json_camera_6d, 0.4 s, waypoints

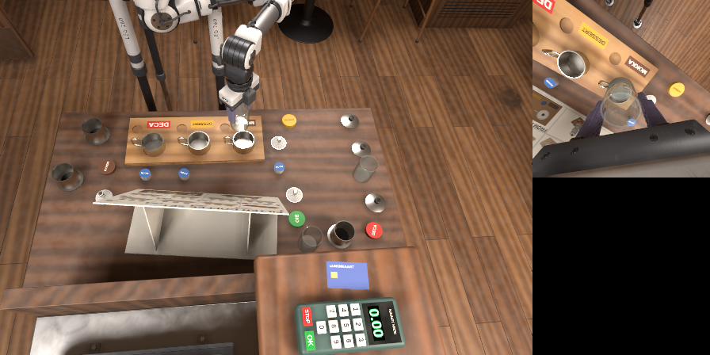R -76 -190 1000, -6 45 89, 63 -68 38, 57. Base. Camera 973, 7 -44 -89
{"arm": {"position": [-0.076, -0.190, 1.000], "rotation": [-0.773, -0.585, 0.243, 0.631, -0.677, 0.378], "gripper": 0.057}, "base": [0.000, 0.000, 0.000]}

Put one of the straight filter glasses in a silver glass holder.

{"arm": {"position": [-0.185, -0.166, 0.980], "rotation": [-0.758, -0.605, 0.244, 0.648, -0.660, 0.379], "gripper": 0.053}, "base": [0.000, 0.000, 0.000]}
